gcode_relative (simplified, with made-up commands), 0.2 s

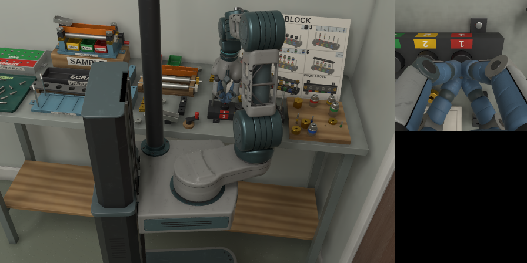R 182 370 75, 1 0 -100, -57 82 0, 0, tips 0 -9 158, 10 0 157, 0 11 158, -10 0 158. Base. Camera -25 -837 963, 7 75 -65, 100 -7 3

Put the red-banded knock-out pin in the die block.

G91 G1 X-0.4 Y-0.2 Z-2.3 A0.0 B0.0 C0.0 S0.0
